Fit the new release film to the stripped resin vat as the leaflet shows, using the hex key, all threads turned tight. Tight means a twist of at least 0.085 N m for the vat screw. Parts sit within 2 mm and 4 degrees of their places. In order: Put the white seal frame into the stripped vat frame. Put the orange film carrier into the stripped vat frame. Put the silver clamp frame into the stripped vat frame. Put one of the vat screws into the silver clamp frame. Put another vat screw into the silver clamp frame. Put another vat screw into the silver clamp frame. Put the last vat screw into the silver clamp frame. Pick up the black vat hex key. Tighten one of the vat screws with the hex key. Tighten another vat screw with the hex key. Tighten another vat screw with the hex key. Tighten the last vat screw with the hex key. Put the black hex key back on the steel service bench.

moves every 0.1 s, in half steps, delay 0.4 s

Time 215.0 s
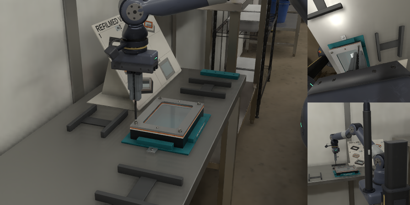C524 R491603483500600500400500504005e572518494

R502498501499444502500
R502496501500464500500
R502498501500476500500
hold
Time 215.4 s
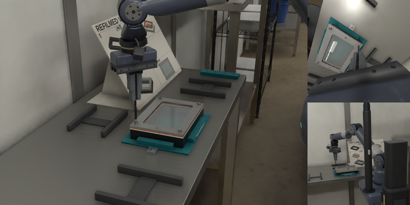C524 R491603483500600500424500435005e572518494

hold
hold
R504496501500498500500
hold
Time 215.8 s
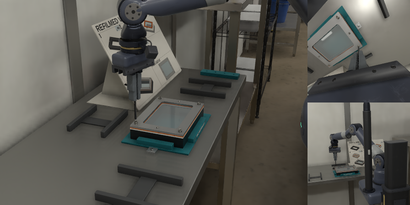C524 R491603483500600500438500421005e572519494

R502502501
R502508501
R504510501
R504510501499508502500
